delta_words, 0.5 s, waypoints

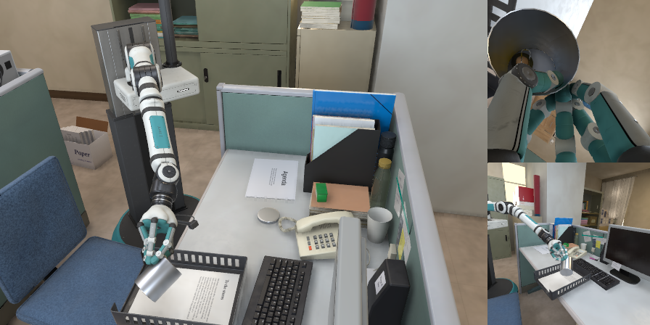R -266 780 767, -6 40 -91, -57 -77 -30, 12, tips 0 -24 146, 5 0 145, -6 4 147, 0 -12 142, -13 -4 142. Camera 999, -2 54 84, 100 3 0

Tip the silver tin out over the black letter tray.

R right 40 down 15 away 14 tipnear 8 ccw 9 tipleft 26 open 1t501518491i480504485m492477485r503500499l512504493
